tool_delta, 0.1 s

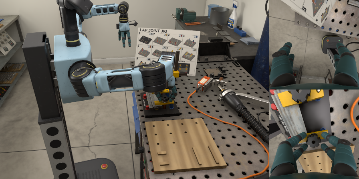R 152 692 1034, 0 100 0, 99 0 -12, 38, tips 18 -27 131, 19 27 131, -19 27 131, -19 -27 131. L -74 570 1526, 0 100 0, 27 0 -96, 112, tips 19 66 131, 19 -66 131, -19 -66 131, -19 66 131. Base. Camera 777, -1 53 85, 100 1 0

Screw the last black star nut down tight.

R500500500500500426501i500500500m500499500r500500500 L500500500500500500500 B500500500
